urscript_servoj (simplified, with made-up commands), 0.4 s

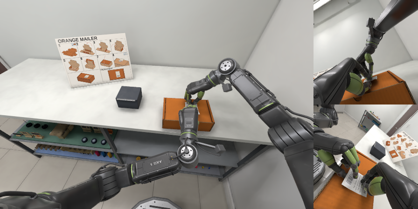R joints 69 25 -55 63 94 -84 -56, 560 -110 887, -5 2 -100, 5 100 1, 0, tips 15 42 123, 22 51 125, 5 49 124, -13 51 122, -27 53 109. L joints 26 -1 -67 96 -63 -67 89, 504 -114 894, 82 -21 -53, -56 -16 -81, 6, tips 15 -31 124, 16 -61 125, 6 -44 73, -10 -41 63, -22 -41 57. Torso joints 367. Base. Head 7 46. Camera 102 9 1337, 69 8 -72, 12 -99 0
right: servoj([1.1997, 0.4429, -0.9663, 1.1013, 1.6447, -1.4624, -0.9762])
right: rq_move(255)
right: set_thumb([0.015, 0.042, 0.123])
right: set_index([0.022, 0.051, 0.125])
right: set_middle([0.005, 0.049, 0.124])
right: set_ring([-0.013, 0.051, 0.122])
right: set_little([-0.027, 0.053, 0.109])
left: servoj([0.4597, -0.0214, -1.1618, 1.6721, -1.0924, -1.1775, 1.5455])
left: rq_move(238)
left: set_thumb([0.015, -0.031, 0.124])
left: set_index([0.016, -0.061, 0.125])
left: set_middle([0.006, -0.044, 0.073])
left: set_ring([-0.010, -0.041, 0.063])
left: set_little([-0.022, -0.041, 0.057])
set_torso([0.367])
set_base([0.000, 0.000, 0.0000])
set_head([0.1199, 0.7988])

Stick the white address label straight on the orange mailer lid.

right: servoj([1.1952, 0.4442, -0.9688, 1.0998, 1.6430, -1.4628, -0.9787])
right: set_thumb([0.015, 0.045, 0.122])
right: set_index([0.021, 0.049, 0.124])
right: set_middle([0.005, 0.049, 0.125])
right: set_ring([-0.013, 0.052, 0.122])
right: set_little([-0.028, 0.053, 0.109])
left: servoj([0.4547, -0.0237, -1.1626, 1.6958, -1.0884, -1.1883, 1.5225])
left: rq_move(228)
left: set_thumb([0.015, -0.028, 0.124])
left: set_index([0.015, -0.062, 0.126])
left: set_middle([0.006, -0.044, 0.074])
left: set_ring([-0.010, -0.040, 0.065])
left: set_little([-0.022, -0.041, 0.058])
set_base([0.000, 0.000, 0.0001])
